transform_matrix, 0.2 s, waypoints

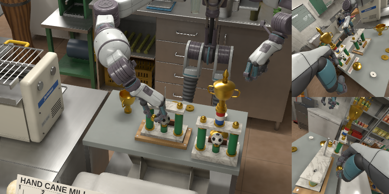R 799 -109 171, -14 1 -99, 14 99 -1, 15, tips 21 40 153, 35 75 155, 9 76 154. L 578 271 284, -1 0 -100, -86 51 1, 29, tips 24 -24 133, 24 -92 135, 9 -54 93. Base. Camera 2157 236 1273, -78 -22 -58, -27 96 0
right matrix: -0.981 0.136 -0.142 0.799 0.136 0.991 0.010 -0.109 0.142 -0.010 -0.990 0.171; gripper: 0.015; thumb: 0.021 0.040 0.153; index: 0.035 0.075 0.155; middle: 0.009 0.076 0.154
left matrix: -0.510 -0.860 -0.006 0.578 -0.860 0.510 0.003 0.271 0.001 0.006 -1.000 0.284; gripper: 0.029; thumb: 0.024 -0.024 0.133; index: 0.024 -0.092 0.135; middle: 0.009 -0.054 0.093
base: 0.000 0.000 0.000

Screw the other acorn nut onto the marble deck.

right matrix: -0.980 0.134 -0.149 0.776 0.134 0.991 0.012 -0.132 0.149 -0.008 -0.989 0.209; gripper: 0.000; thumb: 0.023 0.050 0.150; index: 0.033 0.067 0.153; middle: 0.009 0.071 0.152
left matrix: -0.510 -0.860 -0.006 0.578 -0.860 0.510 0.004 0.271 0.000 0.007 -1.000 0.284; gripper: 0.030; thumb: 0.024 -0.023 0.134; middle: 0.009 -0.055 0.092
